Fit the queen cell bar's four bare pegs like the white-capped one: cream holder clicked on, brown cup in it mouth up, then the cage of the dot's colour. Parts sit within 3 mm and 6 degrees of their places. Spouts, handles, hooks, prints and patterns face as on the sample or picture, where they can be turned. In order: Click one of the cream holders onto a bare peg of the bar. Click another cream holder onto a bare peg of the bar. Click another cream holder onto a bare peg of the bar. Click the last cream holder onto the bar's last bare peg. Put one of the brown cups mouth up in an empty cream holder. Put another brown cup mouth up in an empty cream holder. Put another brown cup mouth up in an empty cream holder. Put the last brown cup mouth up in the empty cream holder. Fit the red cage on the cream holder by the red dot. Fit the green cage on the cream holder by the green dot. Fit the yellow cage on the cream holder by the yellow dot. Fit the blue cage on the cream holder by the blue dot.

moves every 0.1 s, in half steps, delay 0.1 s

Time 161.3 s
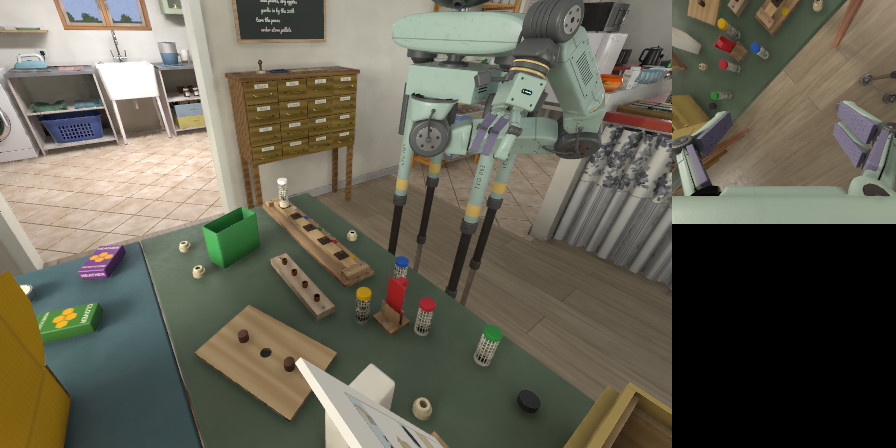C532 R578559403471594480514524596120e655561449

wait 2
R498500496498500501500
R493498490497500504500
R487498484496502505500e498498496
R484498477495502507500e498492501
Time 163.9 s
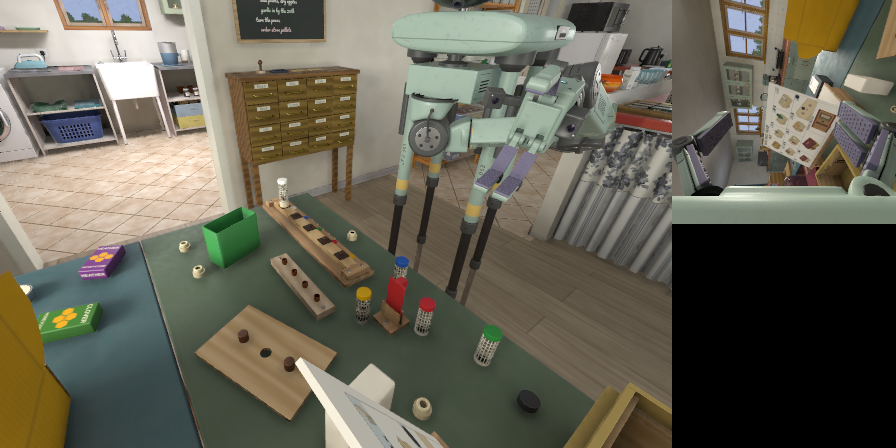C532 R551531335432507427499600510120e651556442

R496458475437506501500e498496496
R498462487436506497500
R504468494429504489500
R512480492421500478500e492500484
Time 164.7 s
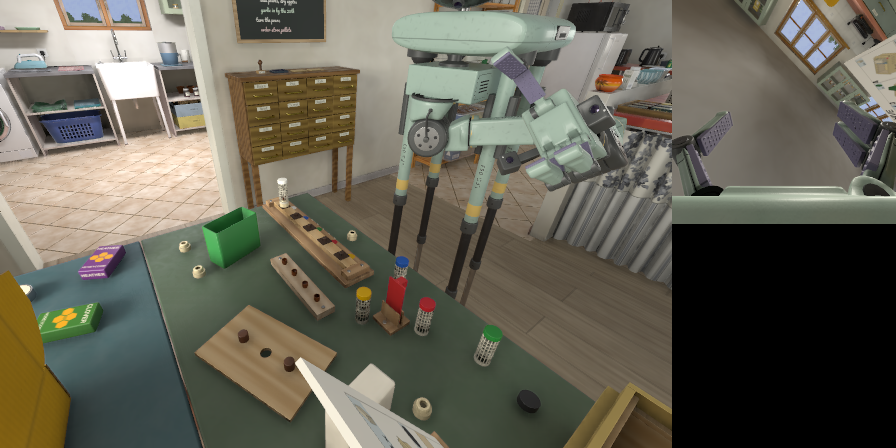C532 R546520335419461455521551417120e649553437

R403500586394518451500e468486456
R411522589395522453500e466484457
R420546584400526455500e466482459
R430562579401530456500e464482460
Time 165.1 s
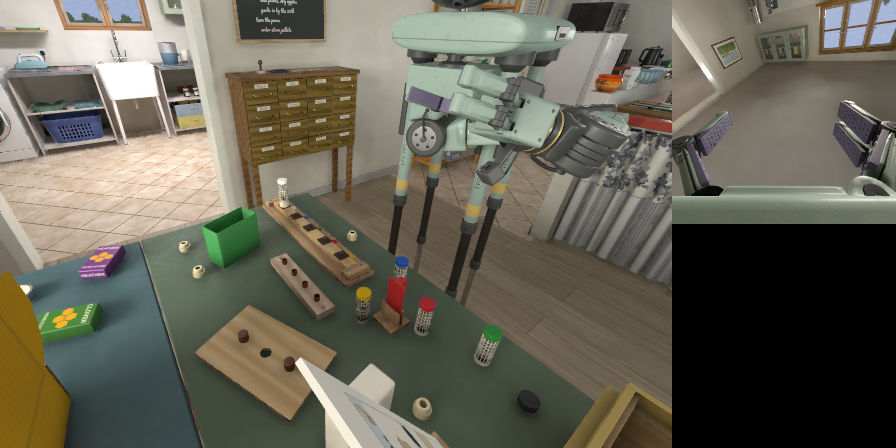C532 R527522353404474495513471405120e642550428

R447576568406532456500e463482463
R460586554409534459500e462480466
R475592542414536459500e463482467
R488594529420538458500e461482468
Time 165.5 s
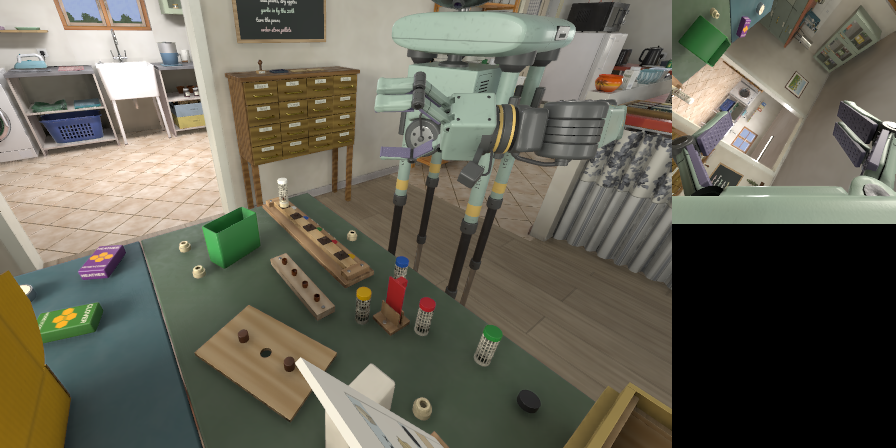C532 R516538366404511524477419447120e635547420

R503592514425540460500e462484470
R513586500432540461500e460482471
R522582491437540460500e462482474
R529572483444538461500e467486479
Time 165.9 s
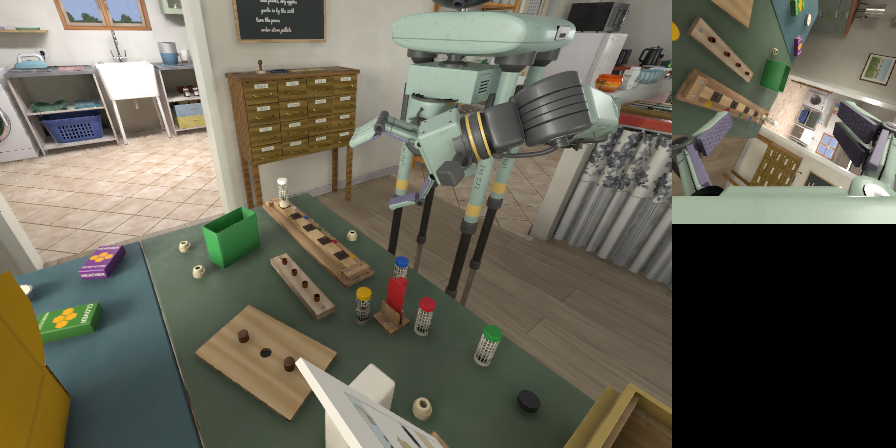C532 R518560368425557533443419511120e625543413

R536560475449536461500e468484481
R538548469453534461500e466484482
R540538464460532462500e467486483
R542530463466530464500e470488486
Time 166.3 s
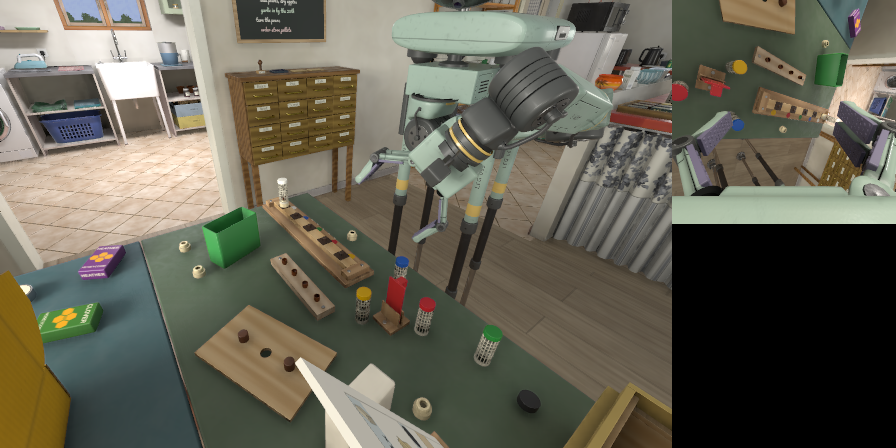C532 R525570363448582526433443547120e620541410

R542520463469526466500e473488487
R538514465473522469500e478488491
R536506466476520470500e477490490
R534502469481518472500e478490491
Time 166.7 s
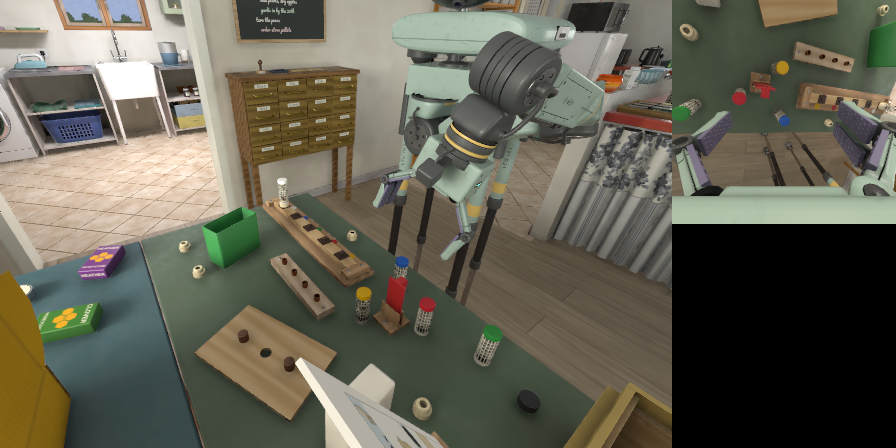C532 R533574355473595514434471569120e614539407

R529498474484516474500e478492491
R527496477486514478500e483494493
R521494480488510481500e487496496
R519494484490508485500e489494497
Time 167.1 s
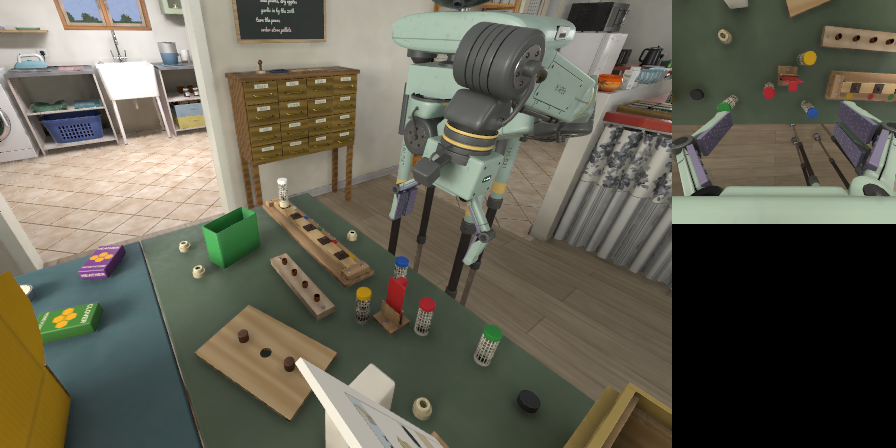C532 R540573349493600504440492579120e609537405

R514496488494506488500e492496497
R511496490495504491500e496496500
R506498495497502495500e495498498
Re497500499
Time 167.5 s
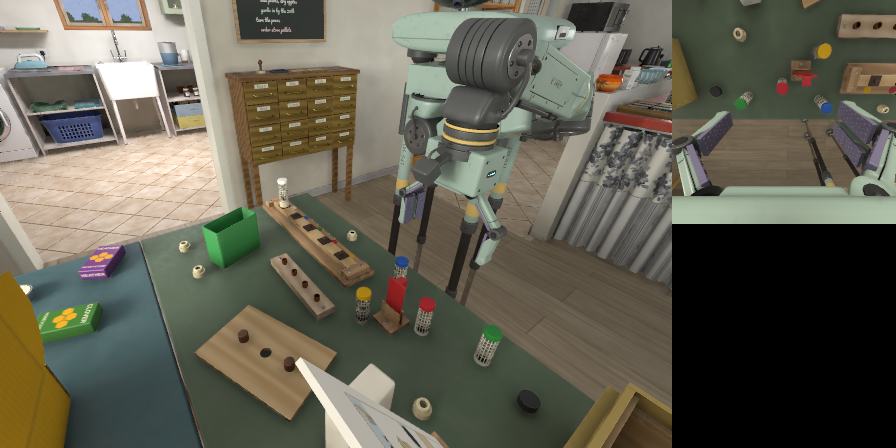C532 R542572347499600501442499582120e608537404

R500498500
hold
hold
R499506494500500500460
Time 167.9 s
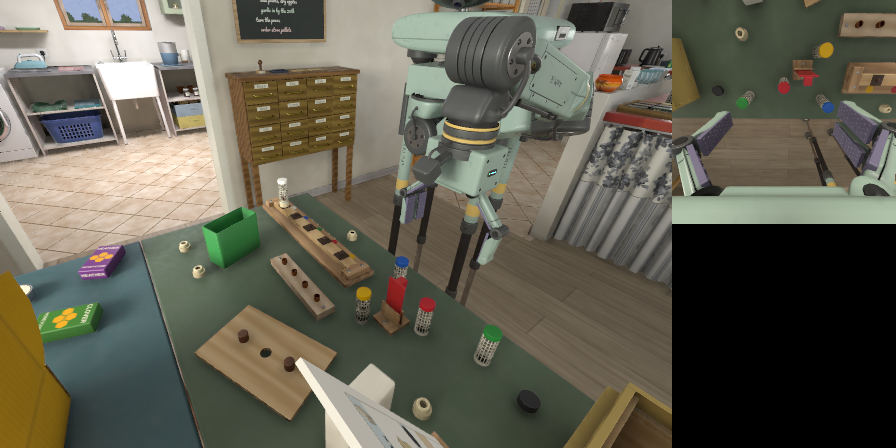C532 R543572347500600500442500582120e608537404

R496514484500500500460
R492526468500500500460
R490536454500502500460
R487548439499500498460
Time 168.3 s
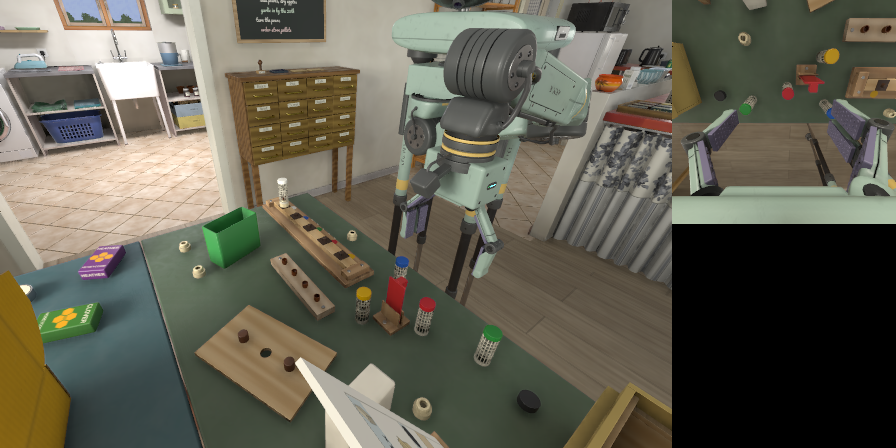C532 R542576343500600500442500582105e606538403

R483556428499500498460
R482562421498500501460
R483564419498500501460
R485566422497500499465
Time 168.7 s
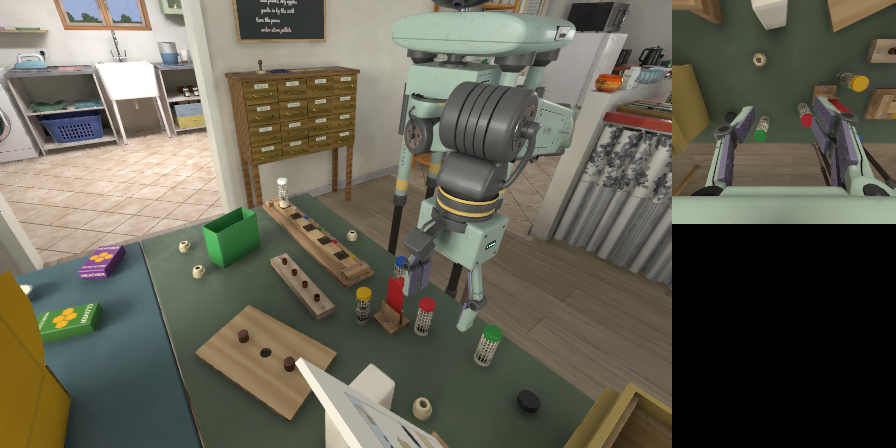C532 R538588327500600501442499582069e596544397

R485566427
R489562438
R490550454
R494538471
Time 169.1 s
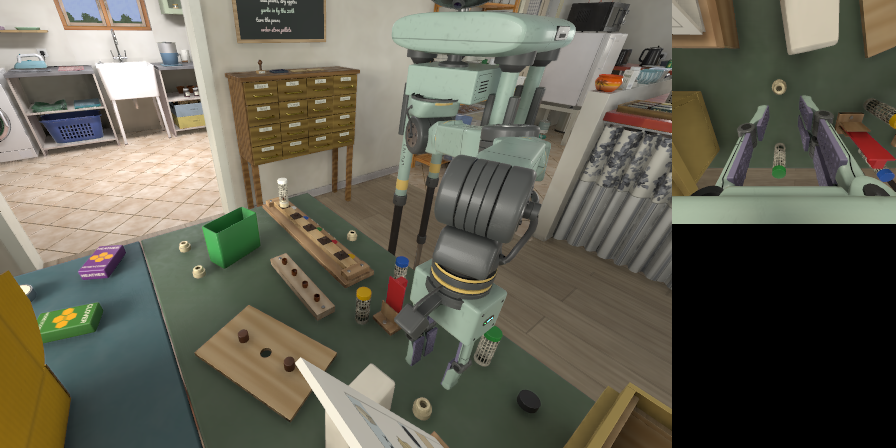C532 R535601314500600501442500582039e581552391

R497526486
hold
hold
R500500500
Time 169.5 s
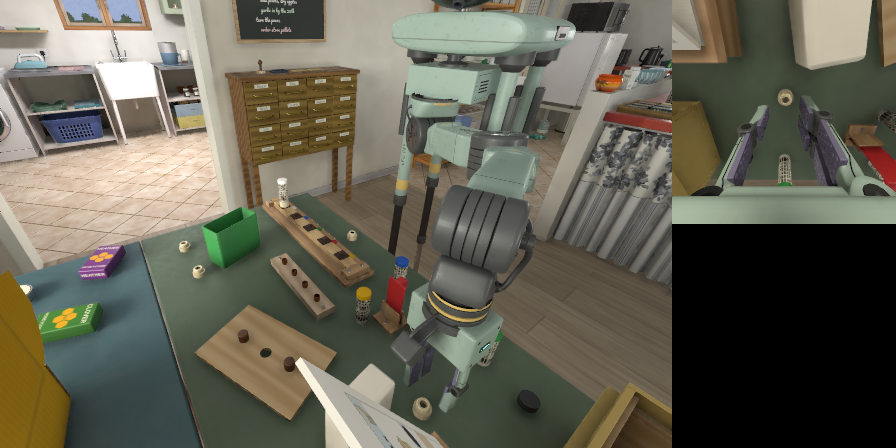C532 R535605311501600500442500582039e576555390

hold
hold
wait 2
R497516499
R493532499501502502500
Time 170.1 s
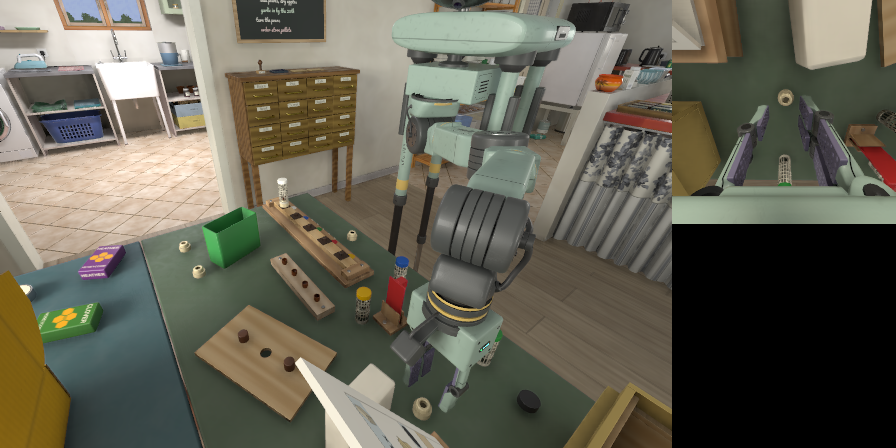C532 R535605311501600500442501582039e577555390

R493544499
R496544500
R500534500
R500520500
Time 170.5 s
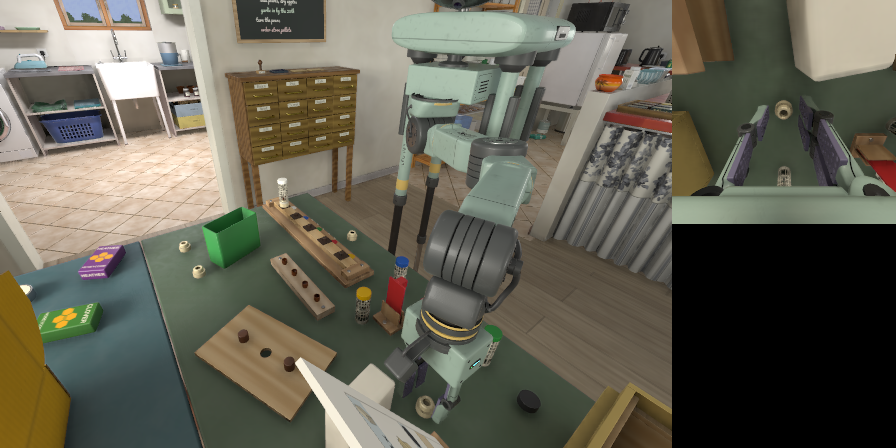C532 R534614311500600500443500582039e577560390

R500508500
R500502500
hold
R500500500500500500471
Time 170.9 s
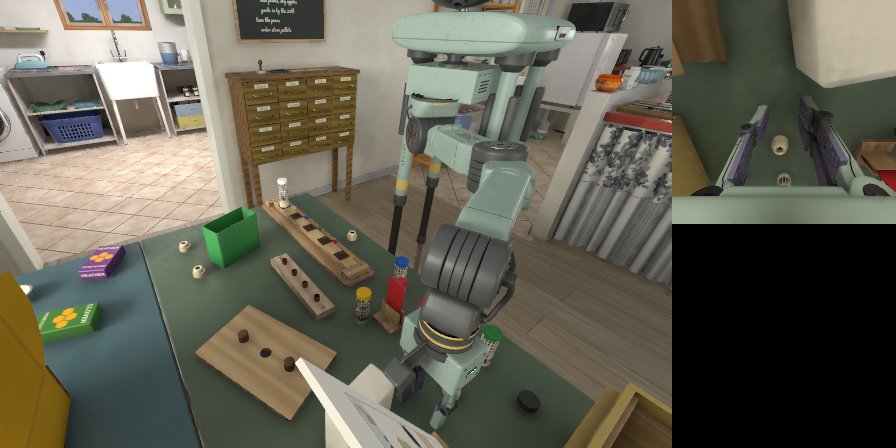C532 R534616311500600500443500582039e578561390

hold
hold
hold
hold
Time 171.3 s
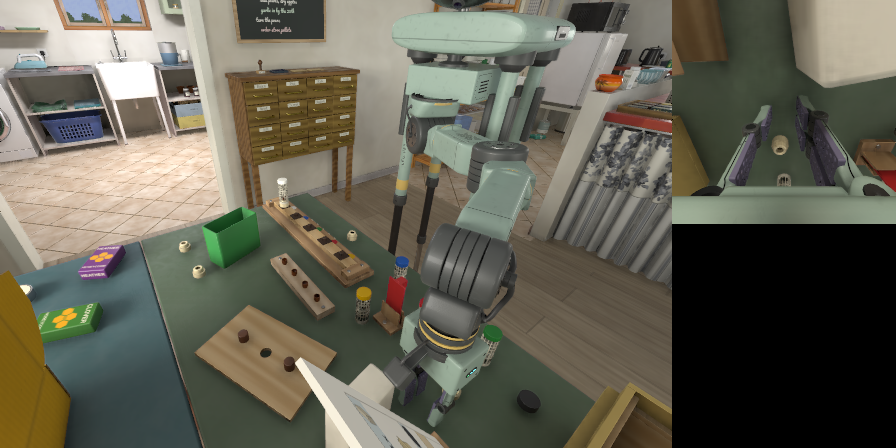C532 R534616311500600500443500582023e578561390

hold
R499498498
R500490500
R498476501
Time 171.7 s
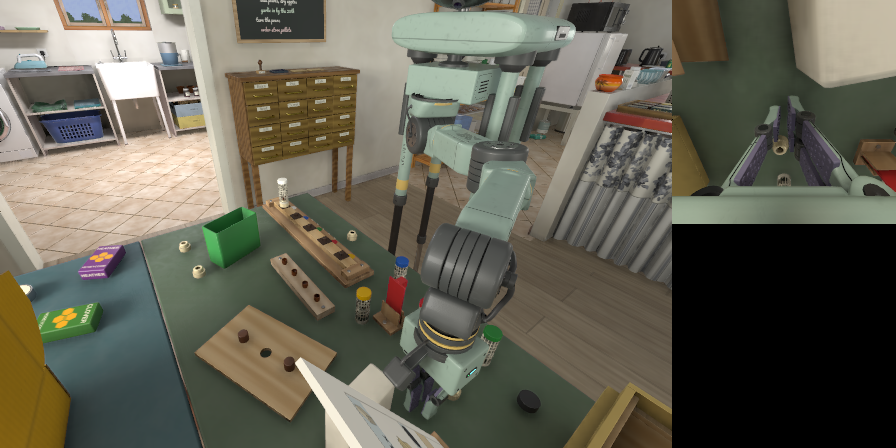C532 R534616311500600500443500582009e577561390

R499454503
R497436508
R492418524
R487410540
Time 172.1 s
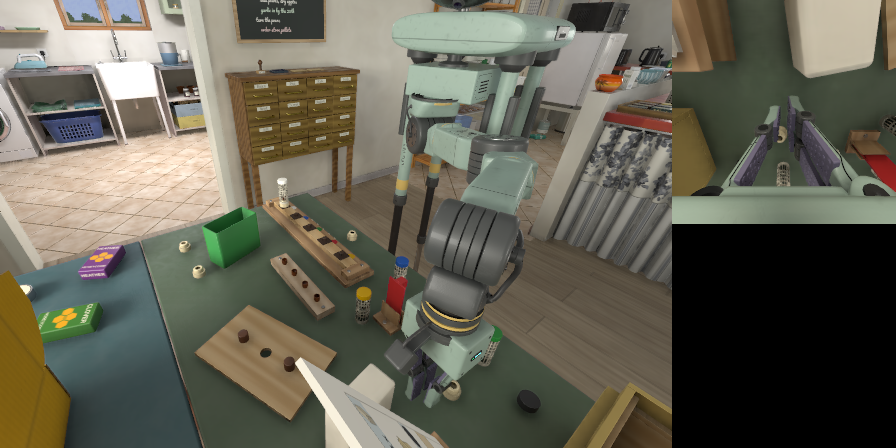C532 R533607311500600500443500582009e577556390

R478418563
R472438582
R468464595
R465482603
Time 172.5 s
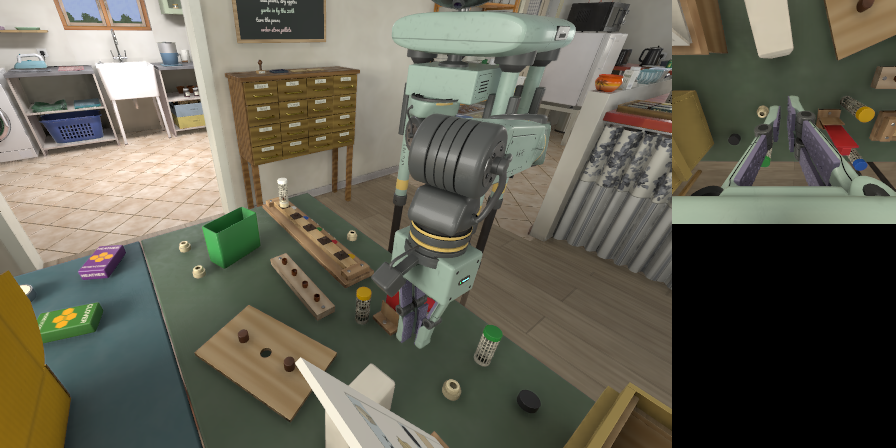C532 R529591324500600499443501582009e585547393

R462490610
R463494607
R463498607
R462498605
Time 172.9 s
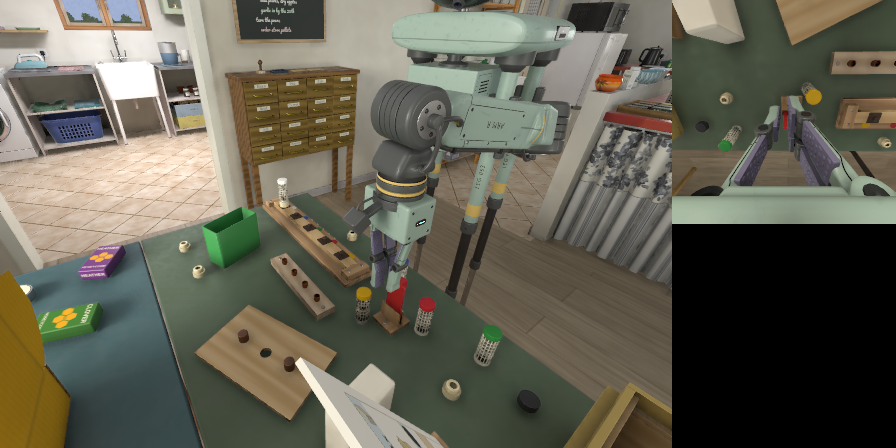C532 R522587346500600499443501582009e595543397

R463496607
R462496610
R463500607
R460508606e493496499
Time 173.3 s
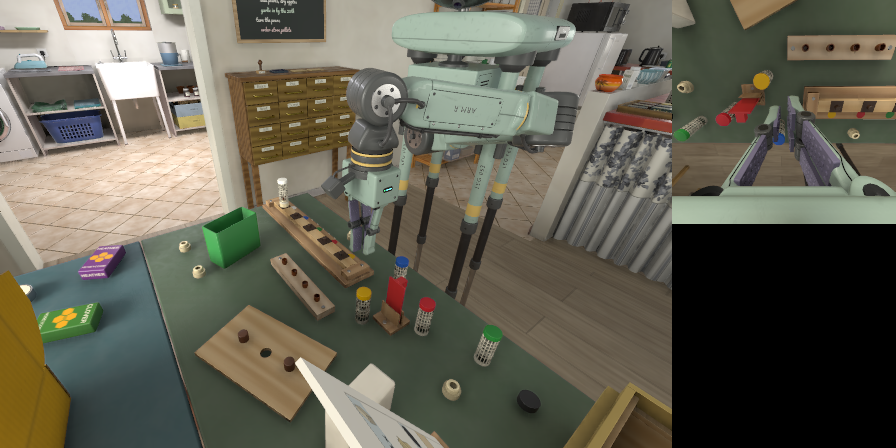C532 R514587368500600499443501582009e598540399

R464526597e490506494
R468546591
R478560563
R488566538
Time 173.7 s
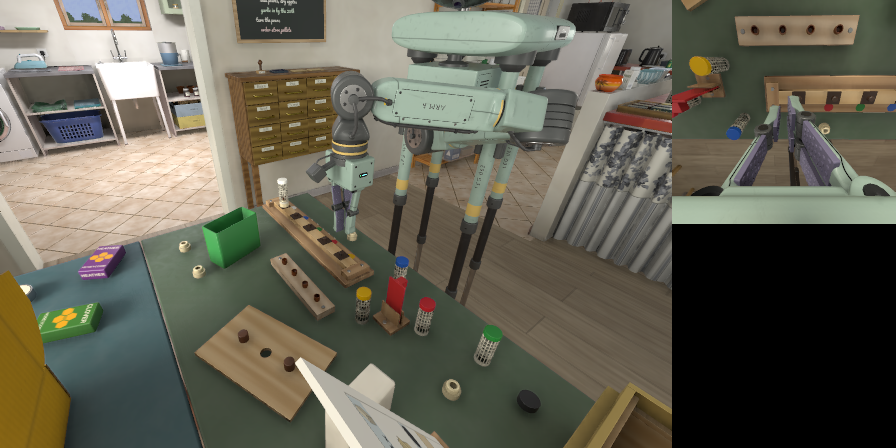C532 R507591388500600499443501582009e597540398

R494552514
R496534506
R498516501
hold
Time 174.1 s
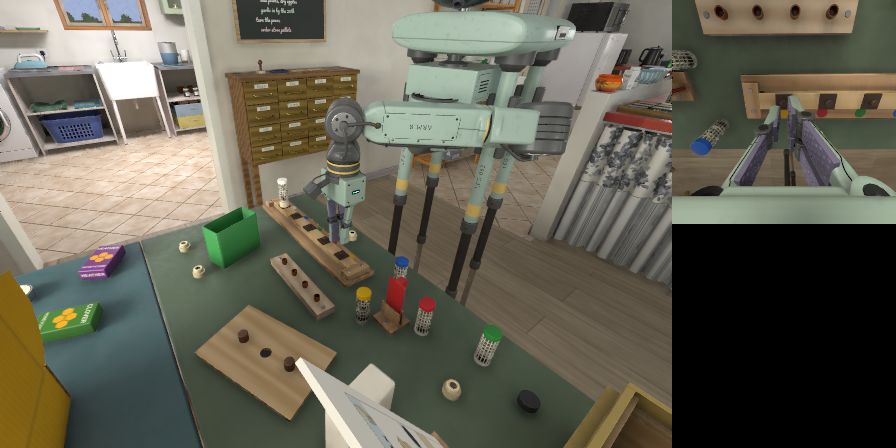C532 R505602394500600500443500582009e596544397

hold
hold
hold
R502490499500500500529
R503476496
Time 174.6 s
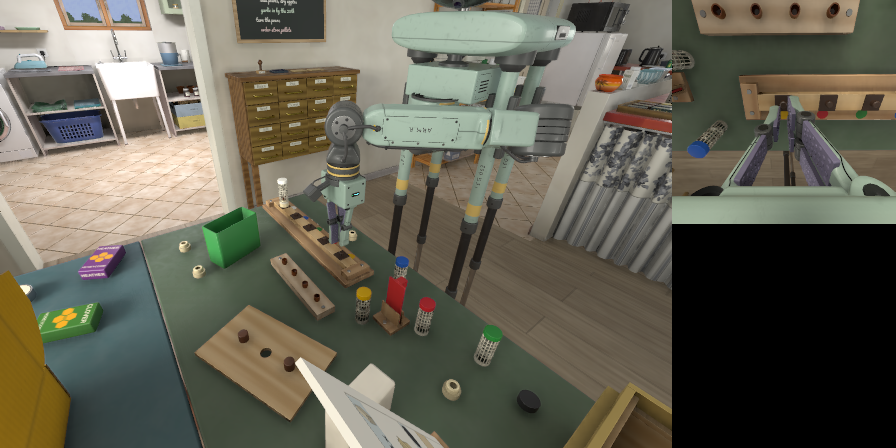C532 R505603394500600500443500582009e596545397

R508456485
R514444470
R530444444
R545456421
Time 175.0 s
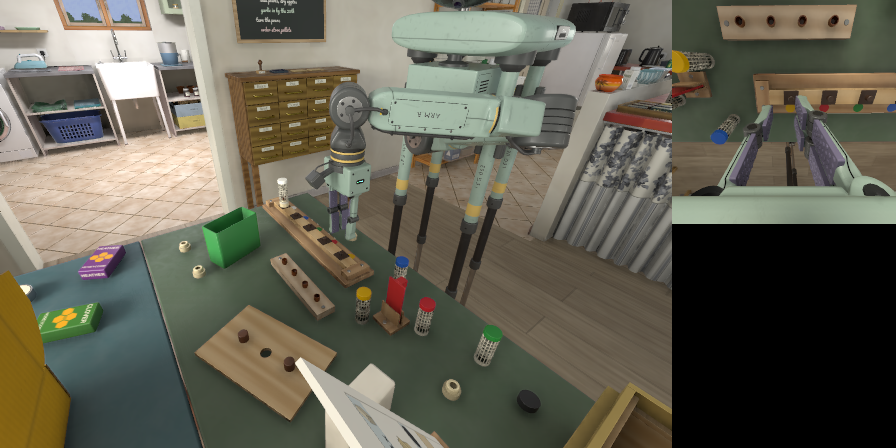C532 R508593389500600500443500582033e597541398

R553476405
R553492403
R553500401499498498500
R554502400
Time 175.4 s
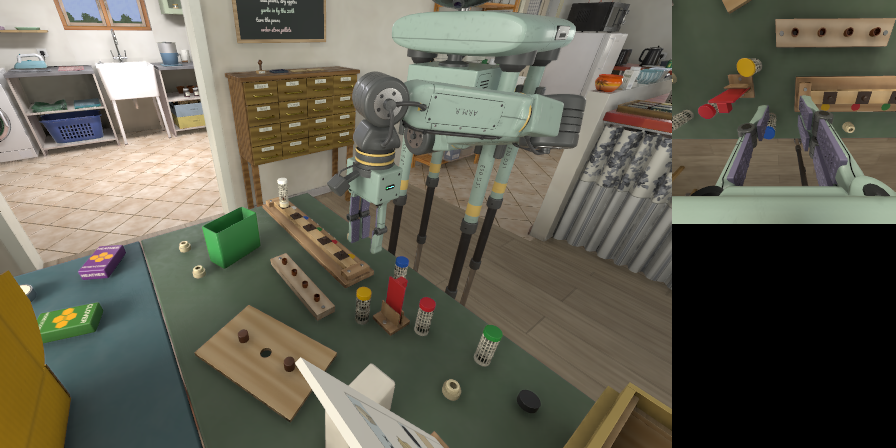C532 R518589370500600501443499582038e602542400

R556502399
R556504399
R554504400
R553506401
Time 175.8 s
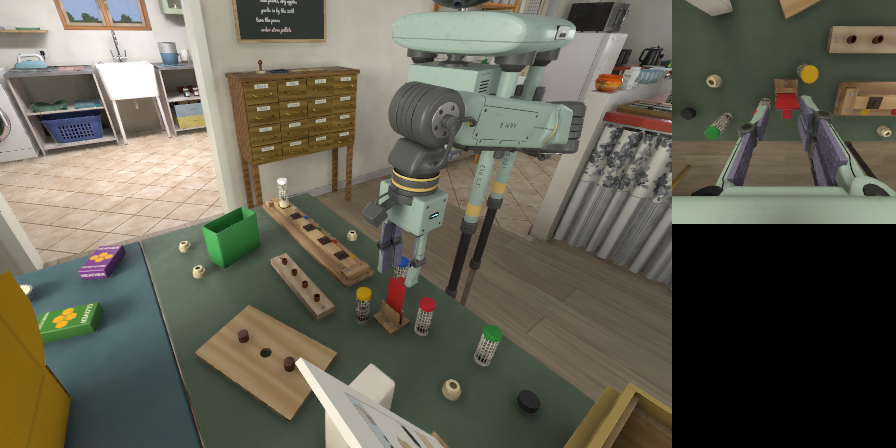C532 R530589348500600501442499582038e603544399

R553510401
R551520402
R546542411
R539564426
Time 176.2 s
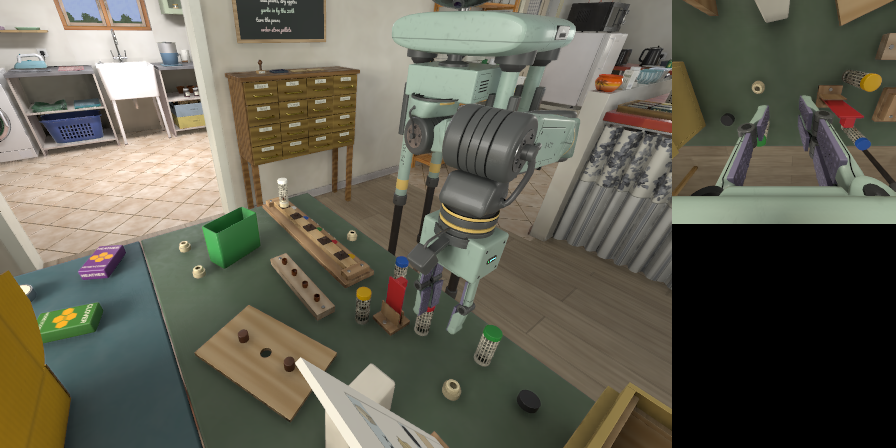C532 R541592327500600501442499582038e598547397

R527576448
R514574470
R504556487
R500536496
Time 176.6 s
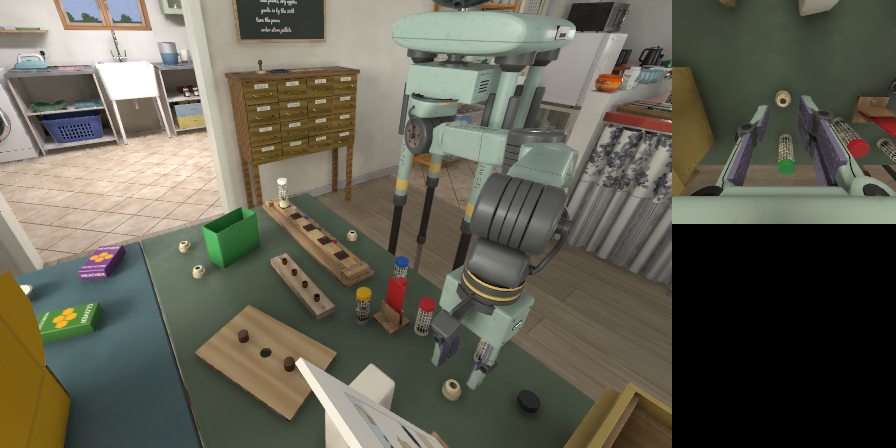C532 R547608318500600501442500582038e595556394

R499518498
hold
hold
hold
hold
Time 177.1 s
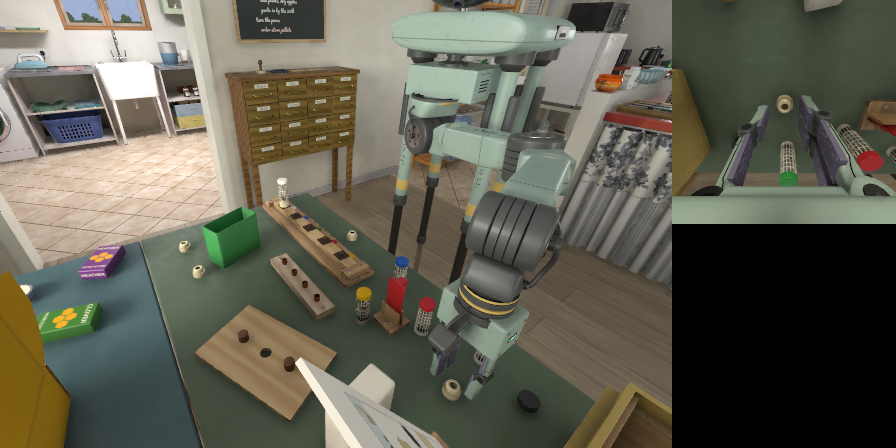C532 R547610318500600500442500582038e595557394

R498508501
R498518501
R500524500
R500524500
R500518500
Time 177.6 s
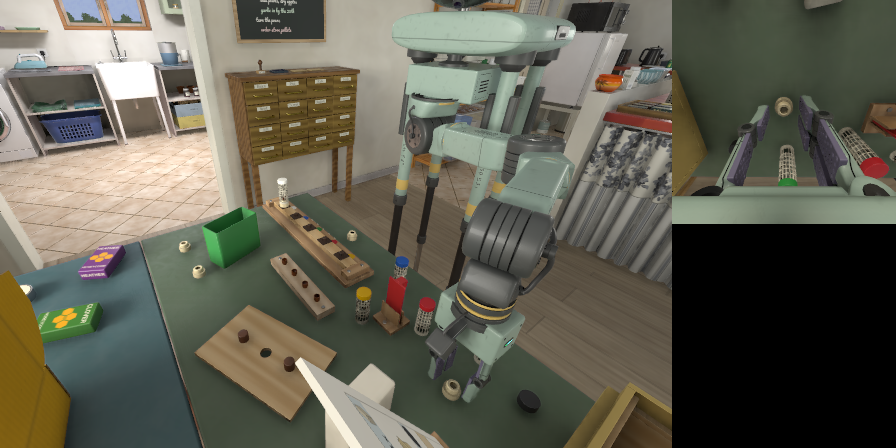C532 R546613318500600500442500582038e596558393

R500512500
hold
hold
R500500500500500500472
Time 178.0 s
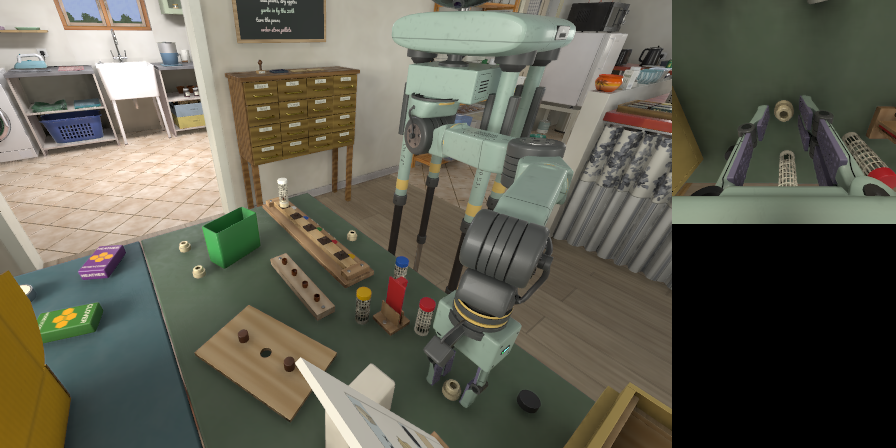C532 R546616318500600500442500582038e596560393

hold
hold
hold
hold
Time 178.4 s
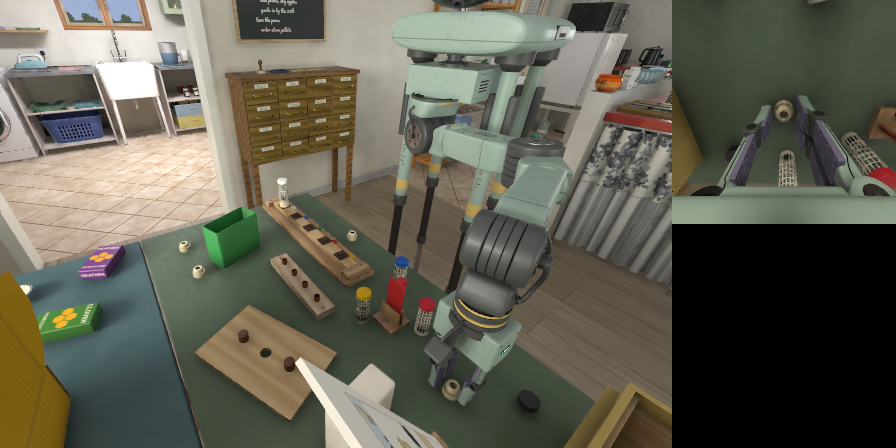C532 R546616318500600500442500582026e596560393

hold
hold
hold
hold
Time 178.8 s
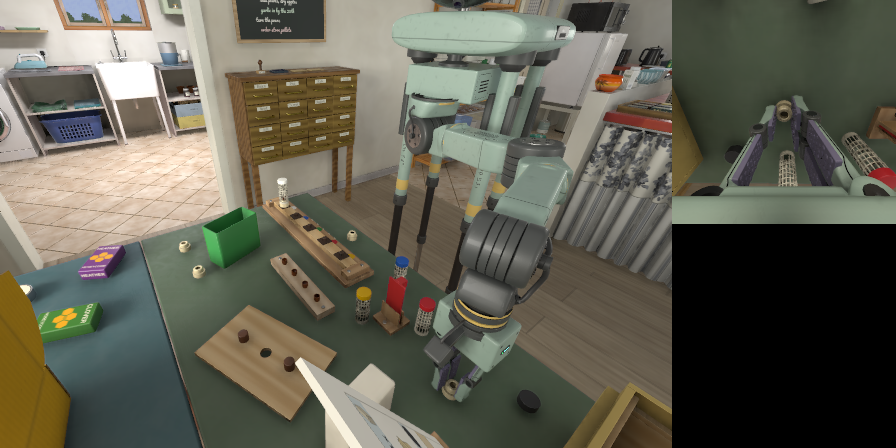C532 R546616318500600500442500582018e596560393

hold
R500498500
R500490500
R500476500
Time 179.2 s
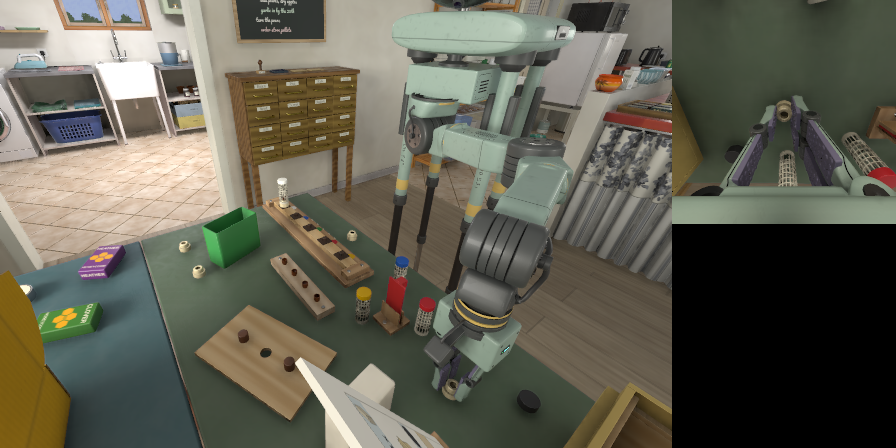C532 R546616318500600500442500582018e596560393

R499454503
R496434506
R489416519
R483408533
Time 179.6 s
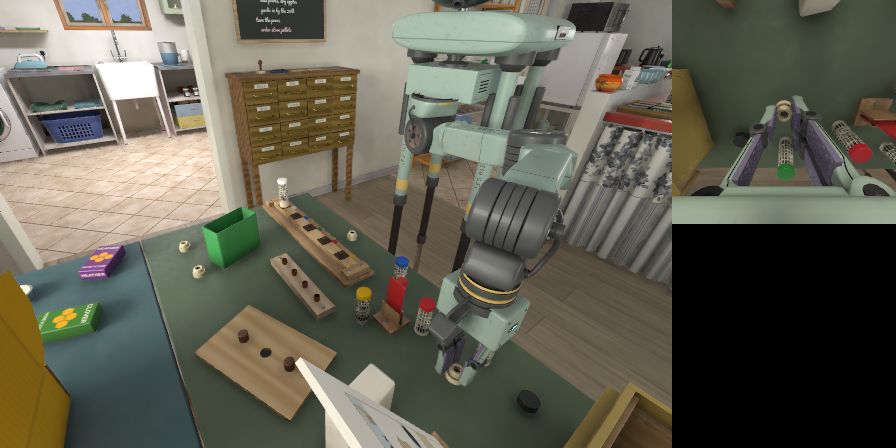C532 R546605319500600500442500582018e596555394

R471412553
R461430569
R454458585
R448478596e527490513
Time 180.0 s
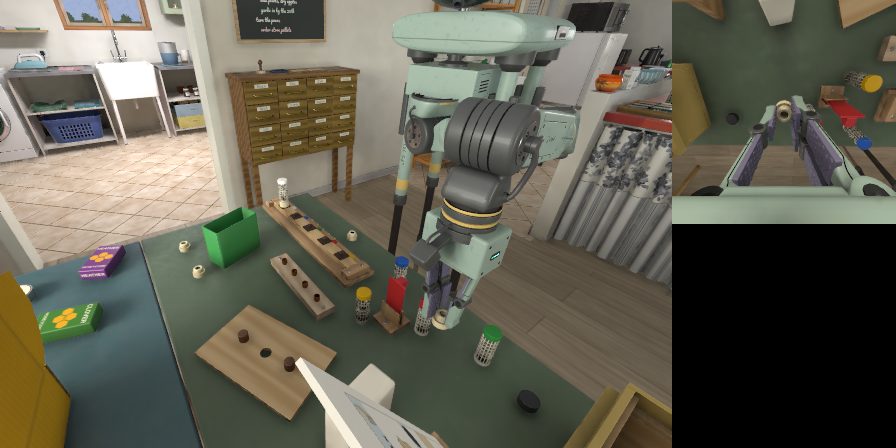C532 R538587333500600499442501582018e599544398

R446492600
R444498601
R444500601
R446500600
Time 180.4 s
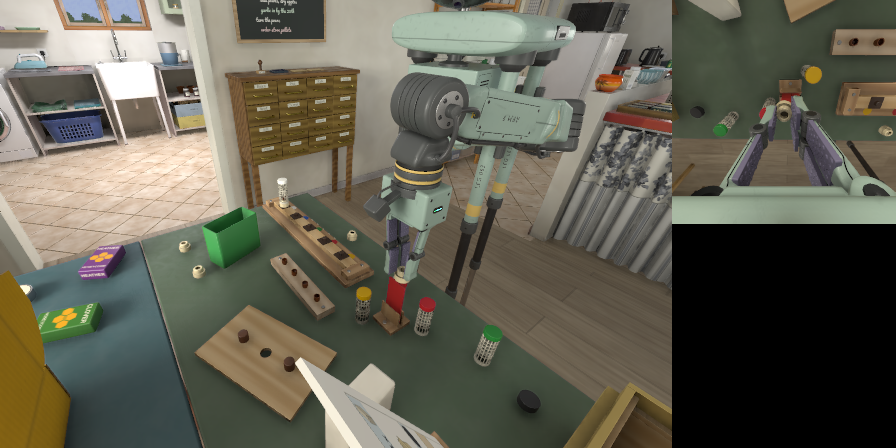C532 R528586352501600499442501582018e603543399

R446500600
R442500602
R445502598
R446510600
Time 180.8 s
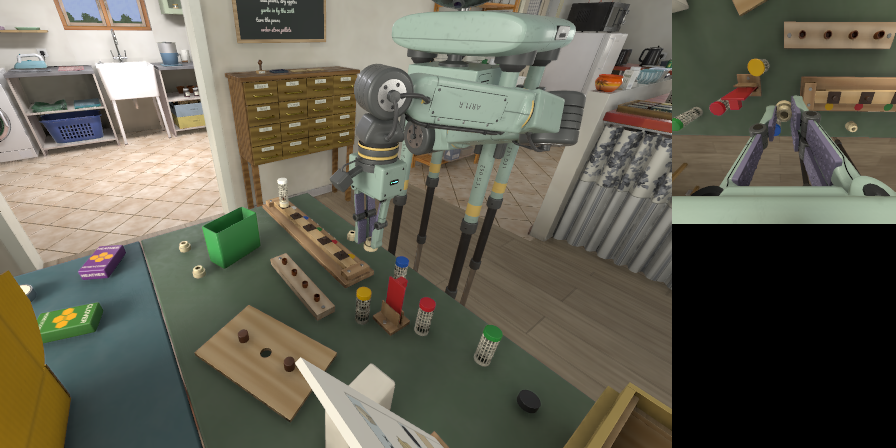C532 R517586373501600499442501582018e602541400

R450530591
R454550582
R467562558
R482564534
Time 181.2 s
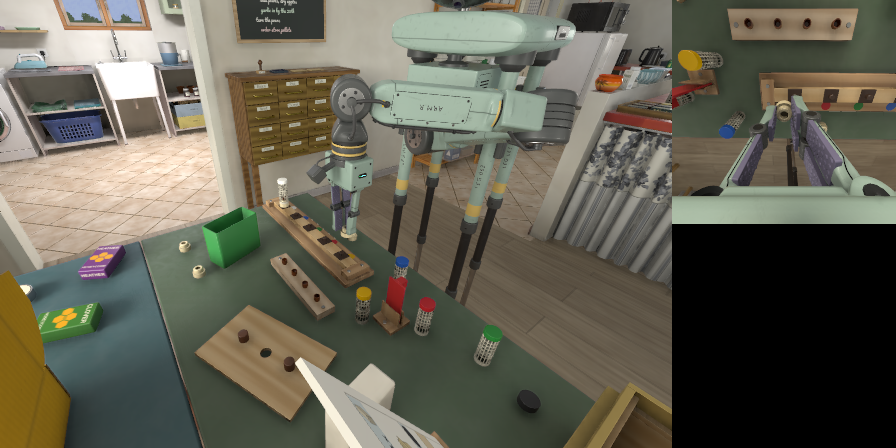C532 R507593391501600499442501582018e597540399

R492552515
R497534504501500502500
R500516500
hold
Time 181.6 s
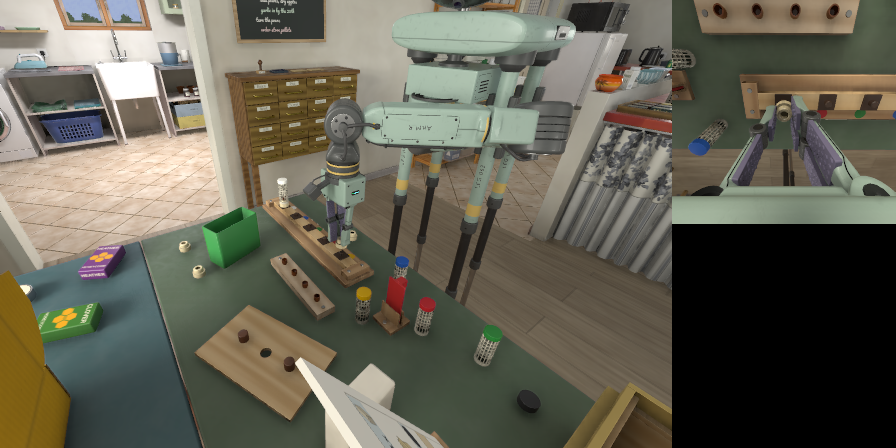C532 R505603394500600500442500582018e596544397

R500500500
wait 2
R499508498
R501516497
R502520499
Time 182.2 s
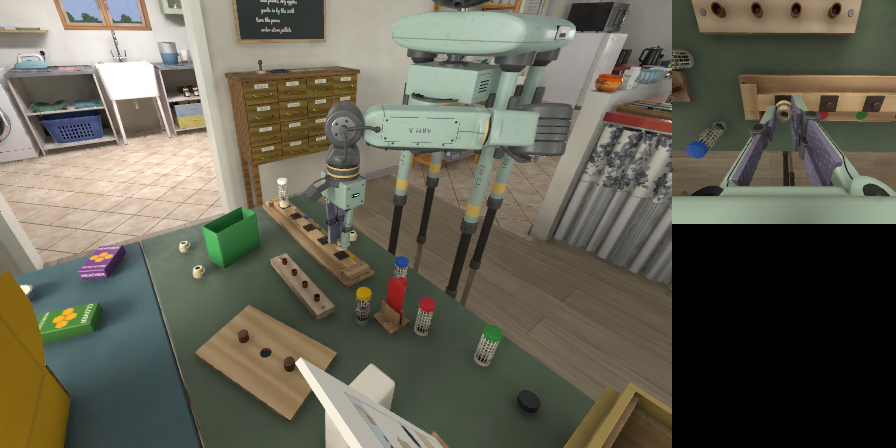C532 R505604393500600500442500582018e596545397

R500518500
R500518500
R500518500
R500522500
